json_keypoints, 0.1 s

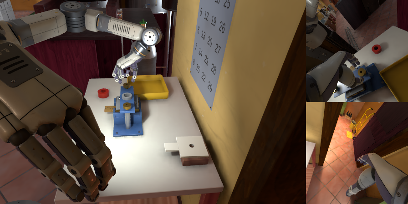R 624 -35 399, 0 0 -100, 100 0 0, 96, tips 15 -12 123, 21 106 124, 4 106 125, -13 107 122, -28 104 102. L 369 577 147, 0 0 -100, 88 48 -1, 40, tips 15 -19 125, 24 -75 125, 6 -74 125, -10 -40 66, -21 -39 60. Base. Camera 785 -161 598, -30 77 -56, 92 38 3
{"right": {"points": [623.8, -35.2, 518.6, 565.8, -35.2, 398.6, 681.8, -35.2, 398.6], "thumb": [15.0, -12.0, 123.1], "index": [21.1, 105.6, 124.2], "middle": [4.0, 106.3, 125.3], "ring": [-12.5, 106.7, 121.6], "little": [-28.1, 104.4, 102.2]}, "left": {"points": [369.8, 577.2, 267.1, 395.5, 591.3, 146.9, 342.8, 562.2, 147.3], "thumb": [14.8, -19.2, 124.5], "index": [23.9, -74.5, 125.4], "middle": [6.4, -74.2, 125.2], "ring": [-9.8, -40.1, 65.9], "little": [-21.4, -39.1, 60.1]}, "base": [0.0, 0.0, 0.000]}

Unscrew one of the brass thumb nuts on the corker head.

{"left": {"points": [370.5, 576.5, 264.9, 397.1, 589.9, 144.8, 343.5, 562.3, 144.9], "thumb": [14.9, -19.7, 124.7], "index": [23.8, -73.8, 125.6], "middle": [6.4, -73.8, 125.3], "ring": [-9.9, -40.2, 65.6], "little": [-21.1, -38.7, 60.0]}, "base": [-0.2, -0.1, 0.000]}
